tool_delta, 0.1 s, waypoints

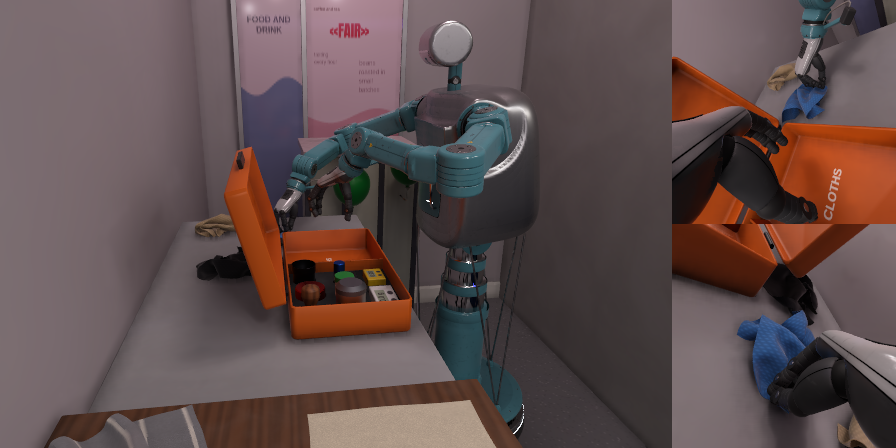R -157 525 1501, 0 100 0, -64 0 -77, 0, tips 14 44 123, 22 48 125, 3 49 124. L -10 384 1251, 0 100 1, 87 1 -50, 74, tips 15 -2 124, 21 -92 125, 4 -91 125. Base. Camera 1340, 0 31 95, 100 0 0

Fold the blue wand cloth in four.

R499492484500500500500t505529485i496480489m501491495 L500500501t500500500i500500500m500499500 B500500500
